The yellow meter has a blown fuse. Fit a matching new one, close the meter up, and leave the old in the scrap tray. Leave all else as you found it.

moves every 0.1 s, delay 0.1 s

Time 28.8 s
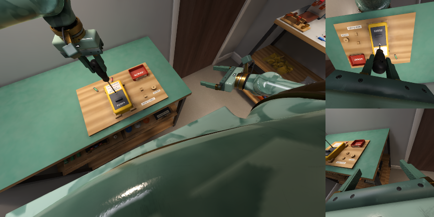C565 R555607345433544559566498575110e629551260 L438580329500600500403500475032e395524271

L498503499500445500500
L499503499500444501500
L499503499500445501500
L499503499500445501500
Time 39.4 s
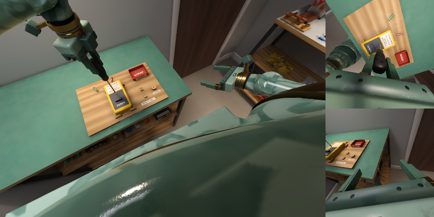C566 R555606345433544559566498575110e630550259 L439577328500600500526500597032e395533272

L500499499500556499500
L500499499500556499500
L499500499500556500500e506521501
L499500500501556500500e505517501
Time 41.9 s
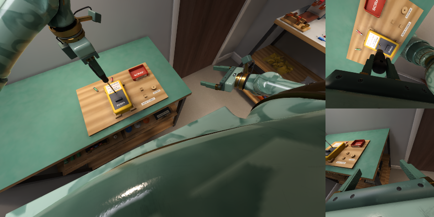C565 R555607345433544559566498575110e630551260 L438580328500600501573500431032e397547273

L501502499500443500500
L501502499499444500500
L501502499499444500500
L501502499499444500500
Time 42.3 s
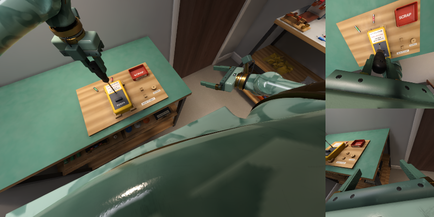C565 R555606345433544559566498575110e630551260 L439580328500600501600500509032e395538272

L501502499499444500500
L501502499499444500500
L501502500500443499500
L501502500500444499500
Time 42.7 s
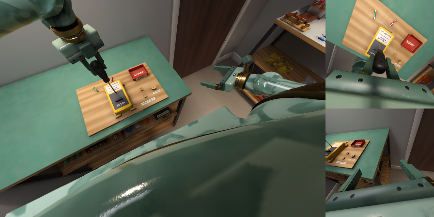C565 R555606345433544559566498575110e630551260 L439580328499600501559500581032e394529271

L500502500499445500500
L500502500499445500500
L500502500500444500500
L500502500500444500500
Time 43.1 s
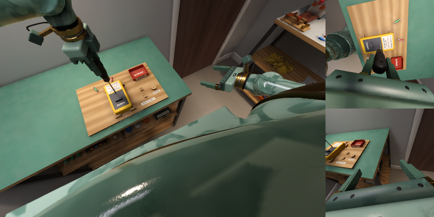C565 R555607345433544559566498575110e629551259 L439580329500600501479499598032e395522271

L499502500499444500500
L499502500499444499500
L499502499500443499500
L500502499500444500500
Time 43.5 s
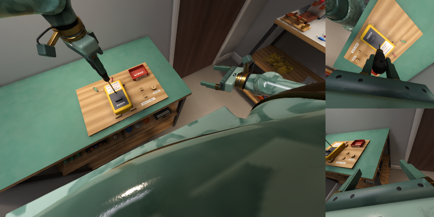C565 R555607345433544559566498575110e629551259 L439580329500600501413499549032e397514271

L500502499499445500500
L500502499499444499500
L499502499500443499500
L500502498500444499500e507489500
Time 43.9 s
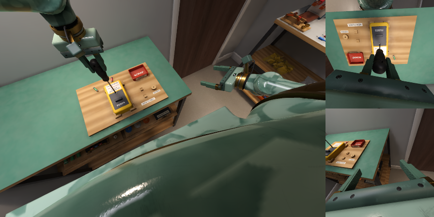C565 R555607345433544559566498575110e629550259 L438580329499600501406500467032e401506270

L500502499500444500500e502497500
L500502499500444500500e498503500
L499502499500443499500
L499502498500443499500
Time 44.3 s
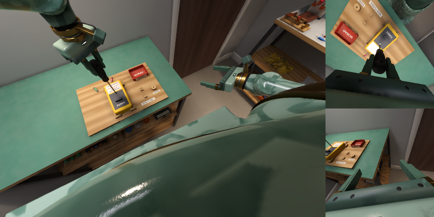C565 R555607345433544559566498575110e629551259 L438580329499600500461500408032e402503270

L500502498500448500500
L501502499500468500500
hold
L500502499500498500500
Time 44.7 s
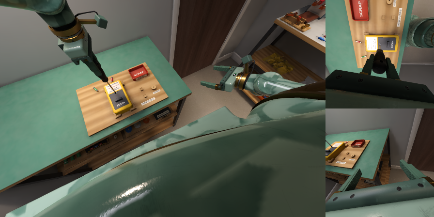C565 R555606345433544559566498575110e629551260 L438580328500600500531500405032e406498269

hold
hold
L500497500
L500492500499504500500
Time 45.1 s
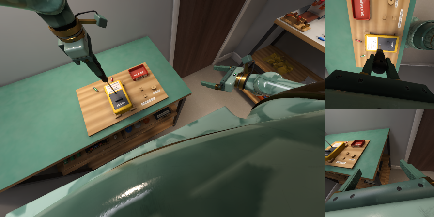C565 R555606345433544559566498575110e629551259 L438580328500600501532501405032e406497269

L500492500500524500500
L500496500500544500500
L500499500500553500500
L500500501500555500500
